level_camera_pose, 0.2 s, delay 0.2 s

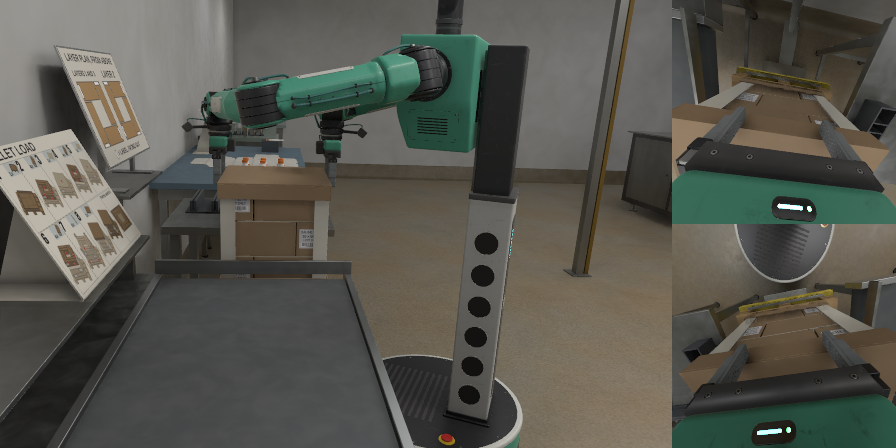R -6 287 1604, 1 100 1, 10 0 -99, 110. L -332 287 1570, -1 100 -1, -10 1 99, 110. Base. Camera 1267, 1 26 97, 100 -4 0
R499572651501600501510500401110 L417572643499600499490501599110 B500500500

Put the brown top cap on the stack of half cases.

R498573651500600501510501401110 L418573643500600499490501600110
